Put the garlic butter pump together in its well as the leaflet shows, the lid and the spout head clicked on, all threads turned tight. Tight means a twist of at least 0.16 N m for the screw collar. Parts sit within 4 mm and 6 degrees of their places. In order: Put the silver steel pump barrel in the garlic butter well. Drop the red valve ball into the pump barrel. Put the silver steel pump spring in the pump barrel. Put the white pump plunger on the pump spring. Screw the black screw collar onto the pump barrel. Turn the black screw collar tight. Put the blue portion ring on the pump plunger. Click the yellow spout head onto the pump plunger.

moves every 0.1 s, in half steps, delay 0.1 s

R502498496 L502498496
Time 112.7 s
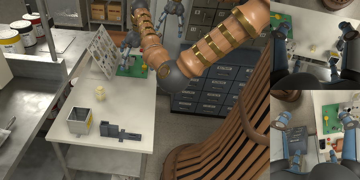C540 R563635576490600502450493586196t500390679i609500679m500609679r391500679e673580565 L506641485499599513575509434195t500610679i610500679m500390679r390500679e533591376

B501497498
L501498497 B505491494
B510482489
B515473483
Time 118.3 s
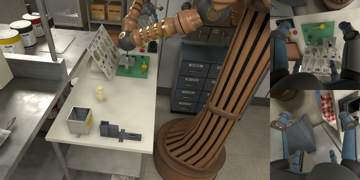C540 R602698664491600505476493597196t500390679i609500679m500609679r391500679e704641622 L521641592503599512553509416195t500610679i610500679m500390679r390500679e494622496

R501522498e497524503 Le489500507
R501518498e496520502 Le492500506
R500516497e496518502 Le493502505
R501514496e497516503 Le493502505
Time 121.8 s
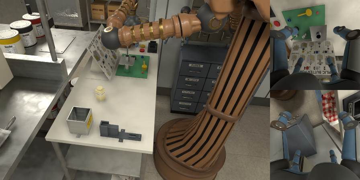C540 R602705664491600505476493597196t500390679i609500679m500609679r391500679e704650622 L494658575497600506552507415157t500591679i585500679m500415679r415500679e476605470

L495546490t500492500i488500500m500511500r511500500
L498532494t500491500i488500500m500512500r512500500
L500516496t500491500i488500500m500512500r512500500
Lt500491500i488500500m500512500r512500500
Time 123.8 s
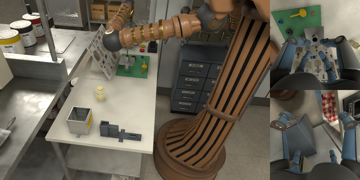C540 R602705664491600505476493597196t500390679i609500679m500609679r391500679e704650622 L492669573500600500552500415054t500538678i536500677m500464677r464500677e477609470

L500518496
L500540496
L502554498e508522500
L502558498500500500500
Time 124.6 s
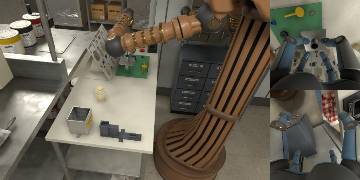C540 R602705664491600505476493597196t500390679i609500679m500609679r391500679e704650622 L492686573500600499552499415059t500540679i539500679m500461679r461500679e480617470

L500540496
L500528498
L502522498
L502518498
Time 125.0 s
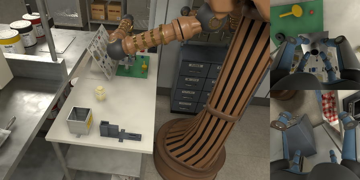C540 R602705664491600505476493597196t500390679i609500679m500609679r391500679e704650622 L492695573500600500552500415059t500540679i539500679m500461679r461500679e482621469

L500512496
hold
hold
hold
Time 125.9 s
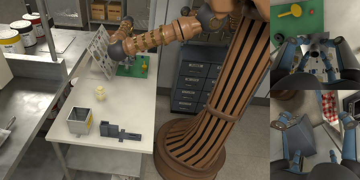C540 R602705664491600505476493597196t500390679i609500679m500609679r391500679e704650622 L492697573500600500552500415052t500535679i536500679m500463679r464500679e482622469

Lt500495500i496500500m500504500
Lt500496500i496500500m500504500r505500500
Lt500495500i495500500m500504500r505500500
Lt500495500i495500500m500504500r505500500
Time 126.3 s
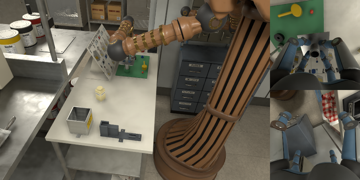C540 R602705664491600505476493597196t500390679i609500679m500609679r391500679e704650622 L492697573500600500552500415043t500530679i532500679m500468679r468500679e482622469

Lt500495500i495500500m500504500r505500500
Lt500495500i495500500m500504500r505500500
Lt500495500i495500500m500505500r505500500
Lt500495500i495500500m500502500r500500499
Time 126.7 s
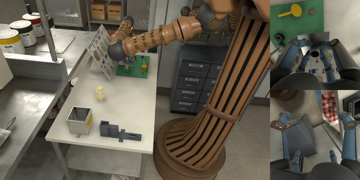C540 R602705664491600505476493597196t500390679i609500679m500609679r391500679e704650622 L492697573500600500552500415033t500524679i526500679m500471679r473500679e482622469

Lt500500499i495500500m500499500
Lt500495498i493500497m500508497r509500497
Lt500485492i480500489m500523489r524500489
Lt500479489i473500483m500531483r531500483
Lm500529483
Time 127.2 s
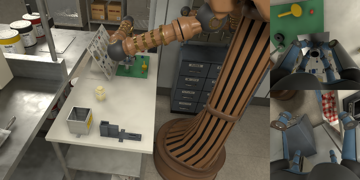C540 R602705664491600505476493597196t500390679i609500679m500609679r391500679e704650622 L492697573500600500552500415028t500521679i523500679m500473679r475500679e482622469

Lt500481489
L502494496t500477486i469500479m500534479r534500478
L502476496t500478487i470500480m500532480r533500480
L500454498t500480488i472500482m499530482r530500482
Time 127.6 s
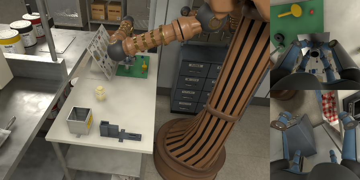C540 R602705664491600505476493597196t500390679i609500679m500609679r391500679e704650622 L493697573500600500552500415027t500521678i522500678m501474679r475500679e482622469

L498440496t500478486i469500479m499534479r534500479e486468503
L499432488t500475484i465500476m499537476r537500475
L486430463504500502500t500474483i464500474m498539474r539500474
L474436434508500506500
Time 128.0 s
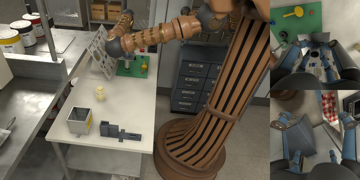C540 R602705664491600505476493597196t500390679i609500679m500609679r391500679e704650622 L492684572500600500552500415027t500520678i522500678m501474679r476499679e480617468

L465446412511500511500r538501474e494478397
L462454402513500517500e503482380
L464460400517500523500e516490371
L466466402518500527500e528494365
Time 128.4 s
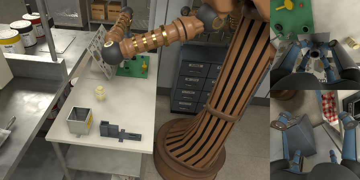C540 R602705664491600505476493597196t500390679i609500679m500609679r391500679e704650622 L483673553489599510551514415027t500520678i522500678m501474679r476500679e479613447

L466470404518498531500e538494368
L466472404516498533500e547496375
L466474404512498533500e551490383
L464474400506498532500e555482389
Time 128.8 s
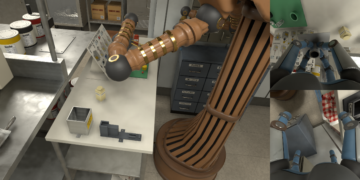C540 R602705664491600505476493597196t500390679i609500679m500609679r391500679e704650622 L474667533466591523546537419027t500520678i522500678m501474679r476500679e487612417

L462476398500496526500e554476401
L462476398497496520500e551466413
L460476399491496514500e545460424
L458478399487496509500e542456434
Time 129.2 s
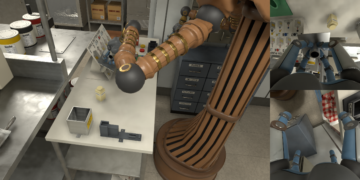C540 R602705664491600505476493597196t500390679i609500679m500609679r391500679e704650622 L464663511450584523540545420027t500520678i522500678m501474679r476500679e499607394

L460480399486496503500i464499475m497538474e537448442
L460480399486494495500e533440450
L458478399485496487500e529436458
L456480399485496481500e522434469
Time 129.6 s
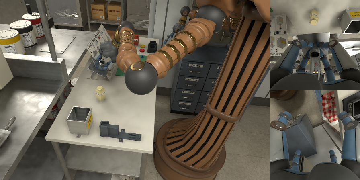C540 R602705664491600505476493597196t500390679i609500679m500609679r391500679e704650622 L454659489450586512543537417027t500520678i522500678m500474679r476500679e507596379

L456484401486496473500e516436475
L456484405488498467500e507438486
L457484407490500463500
R502500500 L459486407494500464500
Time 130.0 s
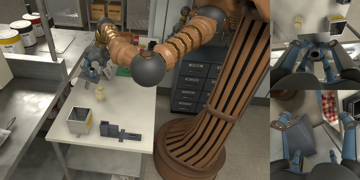C540 R602705664492600505476493597196t500390679i609500679m500609679r391500679e704650622 L444657468470595502550517415027t500520678i522500678m500474679r475500679e512582373

L458490403496498466500
L456494399498498472500e498488502
Re498500502 L458502403499500478500e500494500
L463510410501500486500
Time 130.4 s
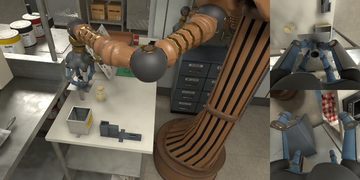C540 R602705664492600505476493597196t500390679i609500679m500609679r391500679e704649622 L435656447495600500552503415027t500520678i522500678m500474679r475500679e512577373

L474522430498500492500e498512502
L483526455e498508502
L493530480e502514500
L500526494e502516500
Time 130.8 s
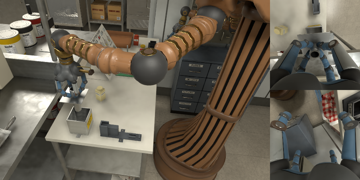C540 R602705663492600505476493597196t500390679i609500679m500609679r391500679e704650622 L429663433501600500552500415027t500520678i522500678m500474679r475500679e513579372

L504512502e496508504
Le498506502
hold
L504494500
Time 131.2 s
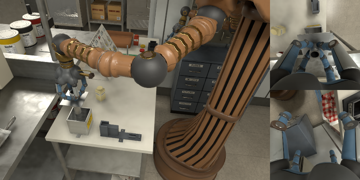C540 R602705664492600505476493597196t500390679i609500679m500609679r391500679e704650622 L429666433500600500552500415027t500520678i522499678m500474679r475500679e513582372

hold
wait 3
L504492502
L506492504
hold
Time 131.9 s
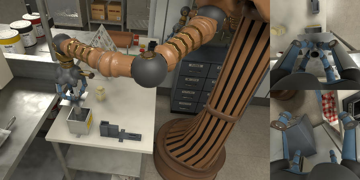C540 R602705664492600505476493597196t500390679i609500679m500609679r391500679e704650622 L429666433500600500552499415027t500520678i522499678m500474679r475500679e513582372

L504494502
hold
L504494502502500500500
L504498502
L504518500498500502500t499475484m498539473e496506504
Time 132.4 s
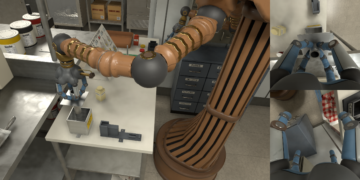C540 R602705664492600505476493597196t500390679i609500679m500609679r391500679e704650622 L429666434500600500552500415027t500520678i522499678m500474679r475500679e513582372

L504542500496498506500e498518504
L504564502496498508500e500530504
L506574502493498510500e500538506
L506572502493498510500e498538508
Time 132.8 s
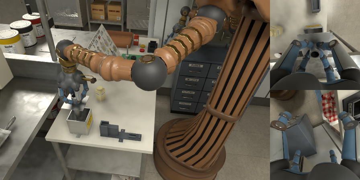C540 R602705664492600505476493597196t500390679i609500679m500609679r391500679e704650622 L429675433497600498553500415027t500520678i522500678m500474679r475500679e513586373

L506560502496498508500e498532508
L506544502e496522508
L504528502498500504500e496518508
L502516500e498516506
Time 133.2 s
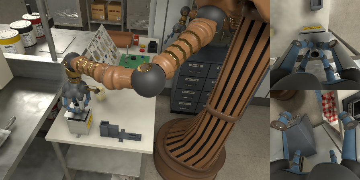C540 R602705664492600505476493597196t500390679i609500679m500609679r391500679e704650622 L430690434493600494554499416027t500520678i522500678m500474679r475500679e513593374

L504510500e498508504
L504504500
L506500502
L508500504
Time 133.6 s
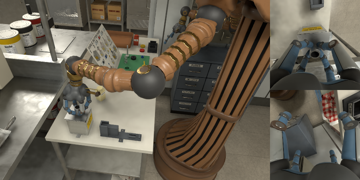C540 R602705664492600505476493597196t500390679i609500679m500609679r391500679e704650622 L430694434492599494554499416027t500520678i522500678m500474678r475500679e513595374

L512500509
L514502509
L512500509t499475484i465500475r539499473
L510498507504500496500
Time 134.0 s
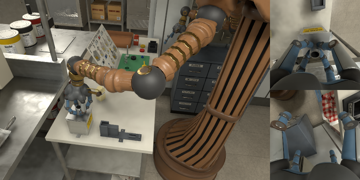C540 R602705664492600505476493597196t500390679i609500679m500609679r391500679e704650622 L431695434492599494554499416027t500521678i522500678m500474678r475500679e514596374

L508500506506500492500
L504502504507500490500
L504502502507500490500t499475484i466500476
L502502500506500492500t499475484i466500477
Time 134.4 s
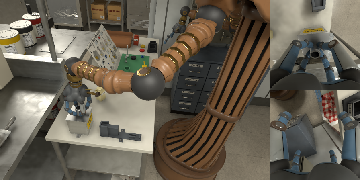C540 R602705663492600505476493597196t500390679i609500679m500609679r391500679e704650622 L431695434496600496554499416027t500520678i521500677m499474678r475500679e513597375

L500502500506500494500t499475484
Lt499475484
Lt499475484
Lt499475484
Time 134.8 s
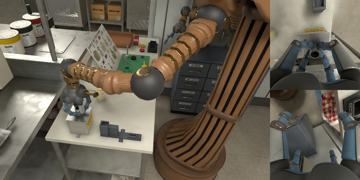C540 R602705664492600505476493597196t500390679i609500679m500609679r391500679e704650622 L430696434500600500554500416027t500520678i522500678m499474678r475500679e513598376

Lt499475484
L502504502t499475484
L504510502t498475484
L504518502t498475484r539499474
L504524502t498475484
L504528502t500474483i465500475m501538475r539500474
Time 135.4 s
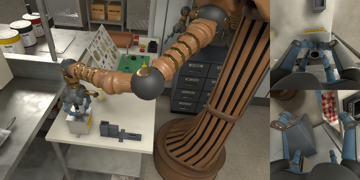C540 R602705664491600505476493597196t500390679i609500679m500609679r391500679e704650622 L430696434499600500554500416027t500520678i522500678m499474678r475500678e513598376

L504528502
L504524502
L504514502
L504502502e496496502
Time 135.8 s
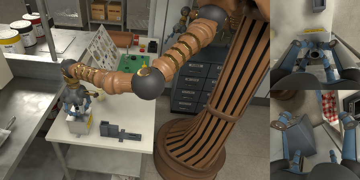C540 R602706664491600505476493597196t500390679i609500679m500609679r391500679e704650622 L430696434499600499554500416027t500521678i522500677m500474678r475500678e512599376

L504492502e496490500
L504486502
L506486502
hold
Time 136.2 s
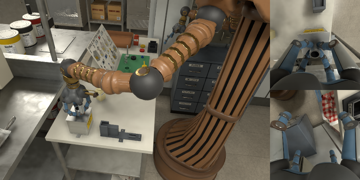C540 R601705663492600505476493597196t500390679i609500679m500609679r391500679e704650622 L430696434500600500554500416027t500521678i522500678m500474678r475500678e512597375

hold
L504486504
L504490504t500481489i474500484m500528484r529500483
Lt500494497i492500496m500509496r509500496
L504492502t500501500i501500500m500499500r499500500
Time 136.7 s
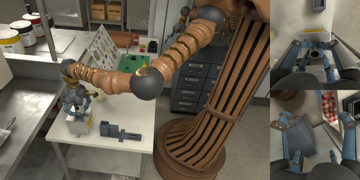C540 R602705664492600505476493597196t500390679i609500679m500609679r391500679e704650622 L430696434500600500554500416027t500521678i522500678m500474679r475500679e513597375

L504494502t500501500i501500500m500499500
Lt500501499i501500499m500499499r499500499
Lt500502499i502500499m500498499r499500499
L502496500t500507499i506500500m500494499r496500499
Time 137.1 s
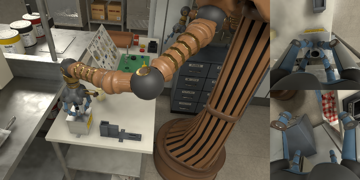C540 R602705664492600505476493597196t500390679i609500679m500609679r391500679e704650622 L430695434500600500554500416032t500524679i524500678m500471679r472501679e513597375

L502484500t500512500i510500501m500491500r492500499
L504470500t500509501m500493501r492499500
L504460500i506500501m500498501r496499500
L502456500
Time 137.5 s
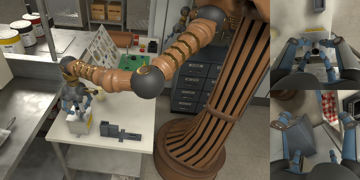C540 R602705664492600505476493597196t500390679i609500679m500609679r391500679e704650622 L431691434500600500554500416051t500534679i533500678m500464679r464500679e513596375

L500448500r501500500e494468498
L502446500
L504456500
L504470500
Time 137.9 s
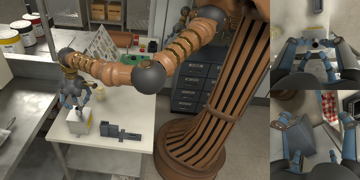C540 R602705664492600505476493597196t500390679i609500679m500609679r391500679e704650622 L430681434500600500554500416050t500535679i534500679m500465679r465500679e513590373

L502484500
hold
L502498500
hold
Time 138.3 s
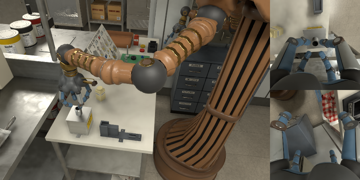C540 R602705664492600505476493597196t500390679i609500679m500609679r391500679e704650622 L430678434500600500554500416050t500535679i534500679m500465679r465500679e513588373

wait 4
L502498498
hold
hold
L504498504t500499500i499500500m500501500
L515492521t500495500i495500500m500505500r504500500
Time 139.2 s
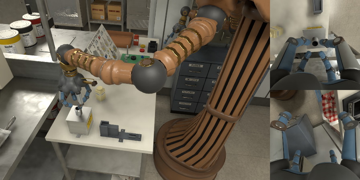C540 R602705664492600505476493597196t500390679i609500679m500609679r391500679e704650622 L430678434500600500554500416050t500535679i534500679m500465679r465500679e513588373

L530486540500500502500t500495500
L546490565498502508500t500495500i495500500m500506500r504500500e500492498
L557496584499502514500t500495500i495500500m500506500r505500500e502500498
L565500592499502520500e504510498
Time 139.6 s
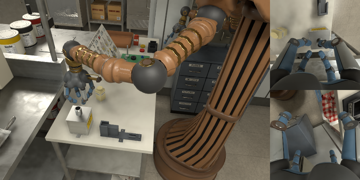C540 R602705664492600505476493597196t500390679i609500679m500609679r391500679e704650622 L436677442497600500554501416040t500530679i530500679m500470679r468500679e513588373

L567504592500502526500r505500500e506518498
L567508590502502532500t500497499i496500498m500505498r503500499
L567508588506504534500t500499500i499500500m500501500r502500500
L567510590510504535500
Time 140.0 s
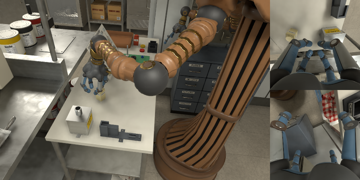C540 R602705664492600505476493597196t500390679i609500679m500609679r391500679e704650622 L449678462478598500551511415032t500526679i526500679m500474679r473500679e515591372

L565512590512504533500
L565512592512504529500t500501500e499570522
L565512592513506521500
L563514590513506513500
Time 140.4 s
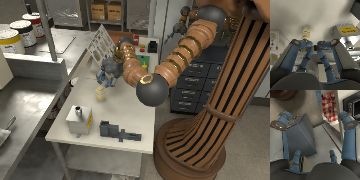C540 R602705664492600505476493597196t500390679i609500679m500609679r391500679e704650622 L463680482455589508544530415031t500525679i526500679m500475679r474500679e516605375

L563514590514508507500
L563514590514508501500
L561516590512508495500
L561516588509506488500e466548566
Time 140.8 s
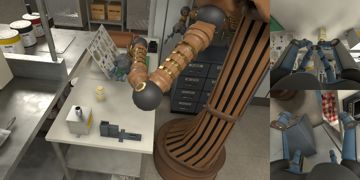C540 R602705664492600505476493597196t500390679i609500679m500609679r391500679e704650622 L477683502451585520537541417031t500526679i526500679m500475679r474500679e514620384

L561516590505506484500
L559516590501508478500
L557518590498506474500
L557518590492506471500
